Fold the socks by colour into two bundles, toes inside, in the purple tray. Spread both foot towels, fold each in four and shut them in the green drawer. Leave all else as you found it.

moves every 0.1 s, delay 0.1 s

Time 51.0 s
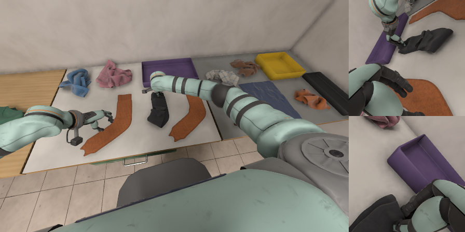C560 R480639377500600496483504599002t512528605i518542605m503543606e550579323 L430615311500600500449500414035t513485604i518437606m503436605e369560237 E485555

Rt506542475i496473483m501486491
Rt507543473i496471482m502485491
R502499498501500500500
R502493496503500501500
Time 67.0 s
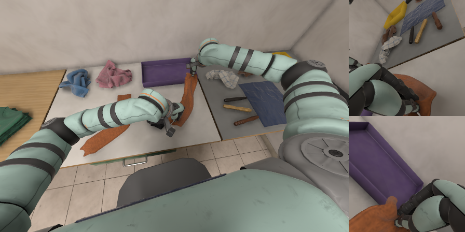C560 R530604383500600500484500599000t513533605i519542606m503540605e596554319 L506604313500600500430500429000t512468605i518459605m504460605e419580288 E485555

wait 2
R499498499
hold
L500499498
hold
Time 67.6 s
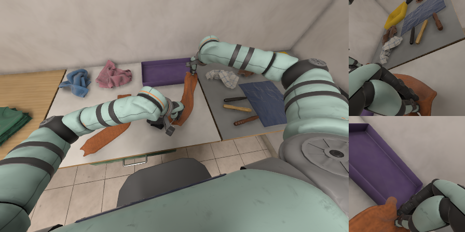C560 R530604383500600500484500599000t513533605i519542606m503540605e596554319 L506604313500600500430500429000t512468605i518459605m504460605e419580288 E485555

hold
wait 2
B500502500
B501510500
B502523500
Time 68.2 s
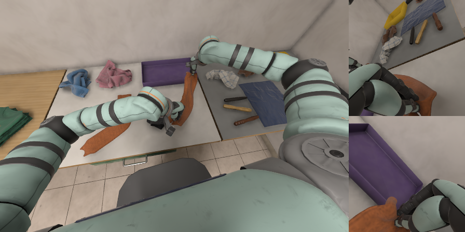C560 R529604383499600500484500599000t513533605i519542606m503540605e594554319 L506604313499600500430499429000t512468605i518459605m504460605e417580288 E485555

B503537500
B504548500
B504555500
B504558500
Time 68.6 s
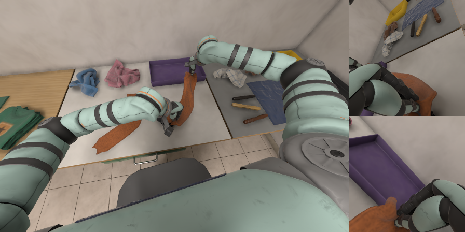C560 R528604383500600500484500599000t513533605i519542606m503540605e595554319 L505604313500600500430500429000t512468605i518459605m504460605e418581287 E485555

B504556500
B504549500
B503539500
B502526500
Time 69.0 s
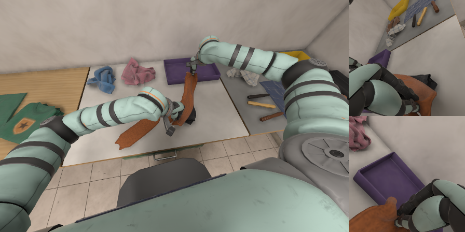C560 R530603383500600500484500599000t513533605i519542606m503540605e598554319 L507604313500600500430500429000t512468605i518459605m504460605e421580289 E485555

B501512500
hold
hold
L502499499
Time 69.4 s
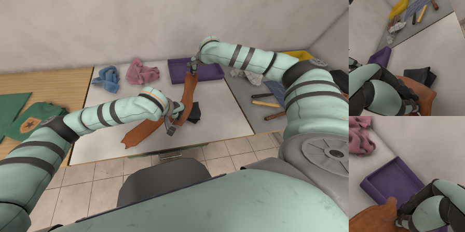C560 R530604383500600500484500599000t513533605i519542606m503540605e596554319 L507604313500600500430500429000t512468605i518459605m504460605e419580288 E485555

hold
hold
hold
hold
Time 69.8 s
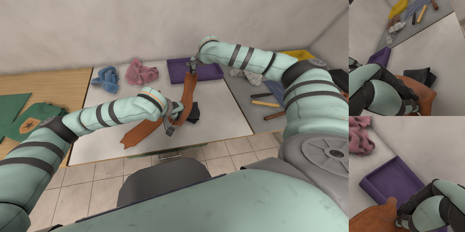C560 R529604383500600500484500599000t513533605i519542606m503540605e596554319 L506604313500600500430500429000t512468605i518459605m504460605e419580288 E485555

hold
hold
hold
hold
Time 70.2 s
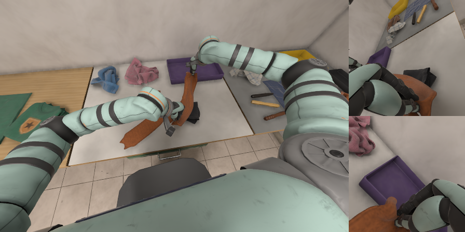C560 R529604383500600500484500599000t513533605i519542606m503540605e596554319 L506604313500600500430500429000t512468605i518459605m504460605e419580288 E485555

hold
R487498496 L486499496
R476499494 L473499493
R468500492 L465499490
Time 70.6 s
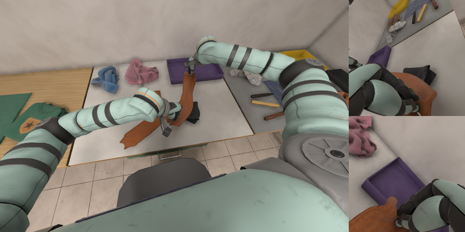C560 R524604382500600500484500599000t513533605i519542606m503540605e592555321 L500604312500600500430500429000t512468605i518459605m504460605e413581285 E485555

R464500491 L461500489
R466500491 L462500490
R469500491 L466501490
R472503491 L471503490
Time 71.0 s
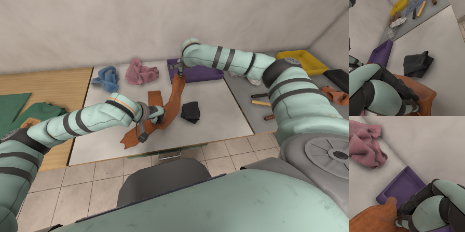C560 R510605379500600500484500599000t513533605i519542606m503540605e583558325 L485605308500600500430500429000t512468605i518459605m504460605e399580276 E485555

R475506490 L475506490e479505475
R477510489 L477510489
R478513488 L478514488
R479515488 L480516489
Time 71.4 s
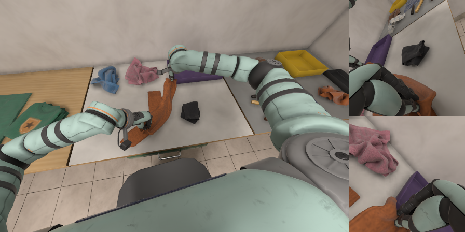C560 R499610375500600500484500599000t513533605i519542606m503540605e574561327 L474610304500600500430500429000t512468605i518459605m504460605e389583264 E485555

R481516489 L481516490
R483516491 L483516491i495529481
R485515493 L485515493
R486513496 L486513497
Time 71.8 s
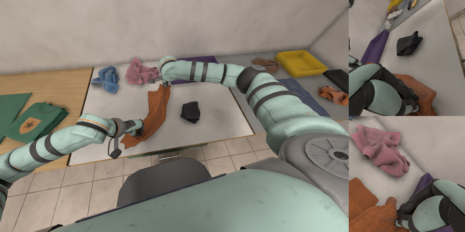C560 R491617371500600500484500599000t513533605i519542606m503540605e567566327 L466617300500600500430500429000t512468605i518459605m504460605e384584253 E485555

R487512500 L487512500
R488511502 L488512502
R489511503 L488512503
R489512503 L489512503
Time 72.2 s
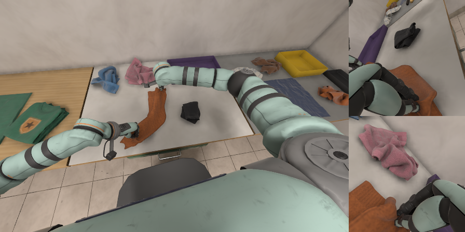C560 R485623373500600500484500599000t513533605i519542606m503540605e560570327 L460623301500600500430500429000t512468605i518459605m504460605e381584246 E485555

R489512502 L489512503
R489512502 L489512502
R490512502 L490512502
R492512501 L493512501
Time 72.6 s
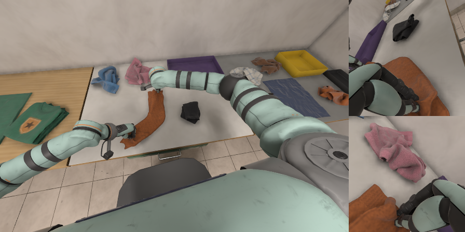C560 R480629374500600500484500599000t513533605i519542606m503540605e554573325 L455629303500600500430500429000t512468605i518459605m504460605e380584242 E485555

R494512501 L494512501
R496512501e490503498 L495512501
R496511500 L496512500
R497509500 L497510500
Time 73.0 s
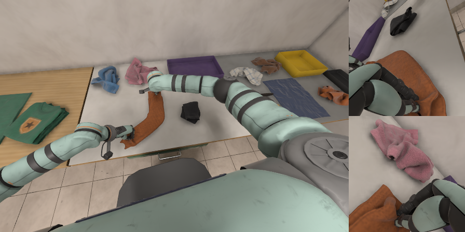C560 R477635375500600500484500599000t513533605i519542606m503540605e549574324 L452635304500600500430500429000t512468605i518459605m504460605e380586240 E485555

R498508500i495471482 L497508500
R499504499 L499504500
hold
hold
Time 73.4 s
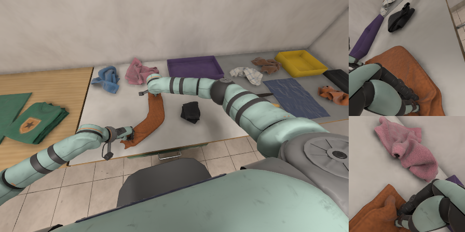C560 R477638375500600500484500599000t513533605i519542606m503540605e548576324 L451638304500600500430500429000t512468605i518459605m504460605e381587239 E485555

hold
hold
R501499500
L502498500
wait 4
R502500499t506536478i496475485m501489493 L501501499t506462477i496525485m501510493
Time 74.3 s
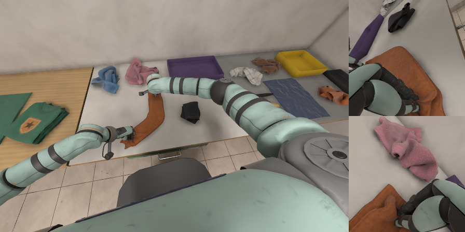C560 R477638375500600500484500599000t513533605i519542606m503540605e548576324 L452638304500600500430500429000t512468605i518459605m504460605e381587240 E485555

R502502499t502517491i498492495m500503498 L501503499t502482491i498507495m500496498
R501501500t500491499i500514500m500516500 L500501499t501508499i500485500m500481501
R500500501t500481500i500521500m500519501 Lt500518499i500478500m500478501
R500499502t501477500i500523499m500518500 L499499498t501523500i500476499m501479501
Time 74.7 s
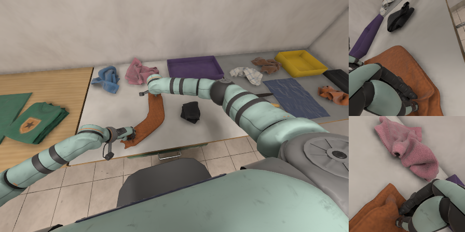C560 R477639375500600500484500599010t512529604i518551605m503552605e548576323 L451639304500600500430500429012t513472604i518448605m503447605e381587239 E485555

R501499503i499520499m501517500 L499499497t500517501i500481499m500487500
R500499503t501488499i499514498m500514499 L499499497t500507500i499487498m500493500
R500498503t501493500i500503500m500510500 L498499497t500501500m500496500
R500498503i500496501m500503500 L498498496t500499500i500502501
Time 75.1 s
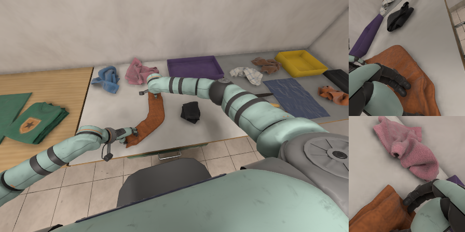C560 R476639377500600500484500599047t513510603i517571604m504569604e547576323 L450639303500600500430500429044t513487604i517429604m504434605e380586238 E485555

R500498504m500496501 L498498496i501506501
R500498504t500502501i500495501m500494501 L498499496t500493500i500505501m500501500
R501499503t500505500 L498499497t501484498i500508500m500505500
R501499502t499506500 L498499497t502476495i499512499m500508499
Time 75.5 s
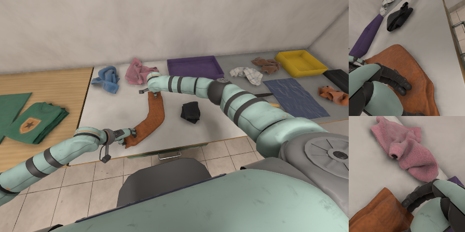C560 R476639379500600500484500599042t513510604i517564605m504565605e545575323 L449639302500600500430500429035t513482604i518434605m504434605e379585236 E485555

R501498501t499505500 Lt500499500i500501500m500501500
R501494501t499504501 L500496498t499512502i500497501
R501490500t500503501 L500492499
R501487499t500501500 L501490499
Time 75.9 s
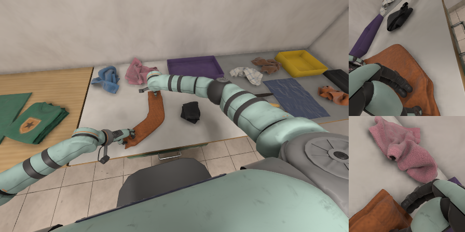C560 R476637380500600500484500599037t512515605i517564606m504564605e545575324 L449637301500600500430500429034t513482605i517436605m504436605e378584236 E485555

R501486500 L501490499
R501490500 L501493499
hold
hold
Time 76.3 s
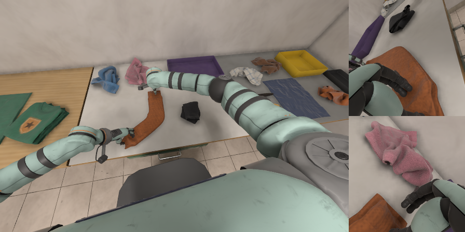C560 R476634380500600500484500599036t512515604i517564606m504564605e546573324 L449635301500600500430500429038t512486605i517435606m504435605e378583236 E485555

hold
R511494501 L501499500501500499500t500502500i500498500m500498501
R522490503 L501500502502500499500
R529487504e527492506 L501500503502500499500m500498500
R532486505 L501500503502500498500
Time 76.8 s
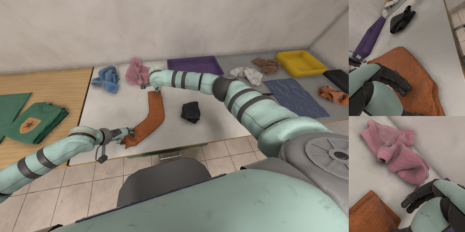C560 R482631381500600500484500599037t512515604i517564606m504564605e555571326 L449635302501600502430502429041t512487605i517434606m504434606e378583236 E485555

R534487505 L501501502
R534488505 L501502501501500499500
R535490506 L501502500
R537491506 L500502499
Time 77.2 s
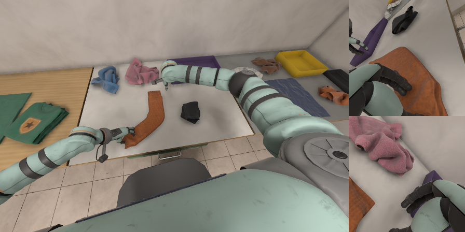C560 R496626383500600500484500599037t512515604i517564606m504564605e568568326 L449637303504600503430505429042t512487605i517433606m504433605e378584235 E485555

R538492505 L501503499
R539493506e529490496 L501504499
R535493506 L500503499
R530494504 L500503499
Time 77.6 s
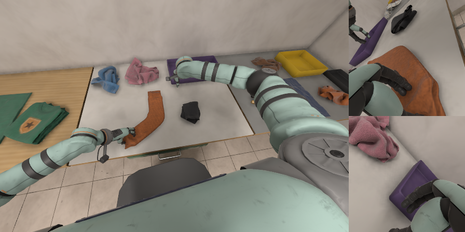C560 R513623386500600500484500599037t512515604i517564606m504564605e581565324 L448639303504600503430505429042t512487605i517433606m504433605e378585235 E485555

R517496502
R505498500
hold
Lt501501499
